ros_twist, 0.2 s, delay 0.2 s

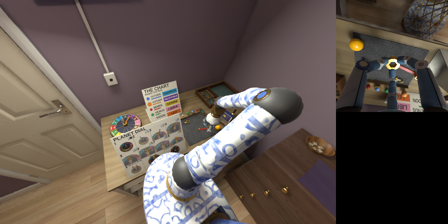R 240 -363 124, 0 -1 -100, 37 93 -1, 22, tips 0 -17 146, 18 11 146, -16 11 146. Base. Camera 7 112 809, 56 -33 -76, -50 -87 0

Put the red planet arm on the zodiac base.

twist: {linear: {x: 0.130, y: 0.077, z: 0.125}, angular: {x: -0.01, y: -0.03, z: 0.22}}
gripper: {position: 0.008}
thumb: {thumb_x: 0.000, thumb_y: 0.000, thumb_z: 0.000}
index: {index_x: 0.000, index_y: 0.000, index_z: 0.000}
middle: {middle_x: 0.000, middle_y: 0.000, middle_z: 0.000}
cmd_vel: {linear: {x: 0.000, y: 0.000}, angular: {z: 0.00}}
